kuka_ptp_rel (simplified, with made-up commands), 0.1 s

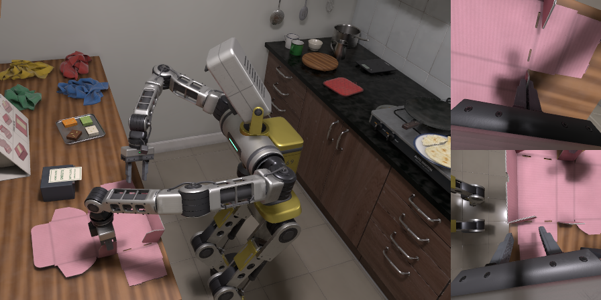R joints 107 50 -109 114 -80 58 -45, 433 -123 102, 16 35 -92, 94 23 25, 53. L joints 99 10 -118 48 -63 80 -146, 575 118 53, -8 0 -100, -3 100 0, 2. Torso joints 350. Base. Camera 637 1042 1141, -34 -72 -60, -93 37 8

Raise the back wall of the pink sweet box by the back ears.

R: PTP_REL {A1 0.23, A2 -2.97, A3 0.54, A4 -4.88, A5 2.85, A6 3.38, A7 -8.91}
R: GRIP(47.7)
L: PTP_REL {A1 2.78, A2 2.43, A3 -2.04, A4 7.94, A5 -2.80, A6 -5.39, A7 5.14}
L: GRIP(0.5)
